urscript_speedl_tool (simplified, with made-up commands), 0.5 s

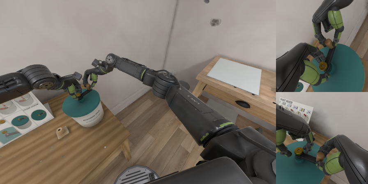R -292 389 428, -36 84 -40, -86 -15 48, 15, tips 15 32 124, 23 63 125, 6 61 124, -10 43 56, -22 41 51. L -330 389 360, 0 100 -1, 23 -1 -97, 35, tips 15 -22 124, 24 -72 125, 6 -72 125, -10 -40 66, -22 -40 59. Base. Camera 621, 0 72 70, 100 0 0

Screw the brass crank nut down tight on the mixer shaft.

right: speedl(in_tool([0.000, 0.000, 0.000, 0.00, 0.00, 0.00]), a=5)
right: rq_move(255)
right: set_thumb([0.000, 0.004, -0.002])
right: set_index([0.000, 0.000, 0.000])
right: set_middle([0.000, -0.002, -0.001])
right: set_ring([0.000, 0.000, 0.000])
right: set_little([0.000, 0.000, 0.000])
left: speedl(in_tool([0.000, -0.001, -0.002, 0.01, 0.01, -0.29]), a=5)
left: rq_move(160)
left: set_thumb([0.000, 0.000, 0.000])
left: set_index([0.000, 0.000, 0.000])
left: set_middle([0.000, 0.000, 0.000])
left: set_ring([0.000, 0.000, 0.000])
left: set_little([0.002, 0.002, 0.001])
set_base([0.000, 0.000, 0.000])
